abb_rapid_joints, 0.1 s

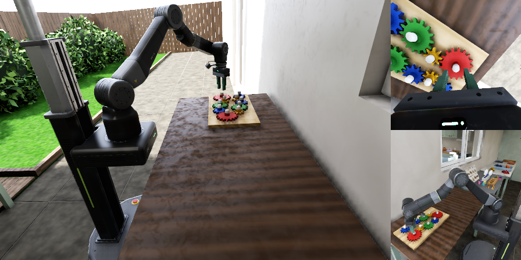R joints -53 60 52 0 68 18, 514 493 97, 0 -1 -100, -57 82 0, 38. Torso joints 462. Base. Camera 441 -816 490, -8 89 -46, 100 4 -8
MoveAbsJ [-53.0,60.5,51.5,-0.2,68.0,18.1], vmax, fine, tool0;
g_MoveTo 38.0;
Set_torso [462.1];
Set_base [0.0,0.0,0.0];

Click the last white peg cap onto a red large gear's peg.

MoveAbsJ [-53.0,57.1,50.7,-0.2,72.4,18.1], vmax, fine, tool0;
g_MoveTo 78.0;
Set_base [-0.1,0.0,0.0];
